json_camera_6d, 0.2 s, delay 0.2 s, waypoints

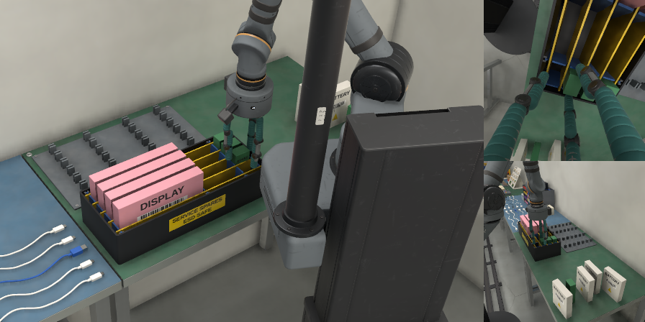R 6 -17 1714, -6 76 65, -99 4 -14, 56. Base. Camera 1187, 6 -77 -64
{"arm": {"position": [0.006, -0.017, 1.714], "rotation": [0.136, 0.649, -0.749, -0.989, 0.040, -0.144], "gripper": 0.056}, "base": [0.000, 0.000, 0.000]}

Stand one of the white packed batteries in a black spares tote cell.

{"arm": {"position": [0.096, -0.082, 1.724], "rotation": [-0.076, 0.643, -0.762, -0.995, -0.093, 0.021], "gripper": 0.048}, "base": [0.000, 0.000, 0.000]}
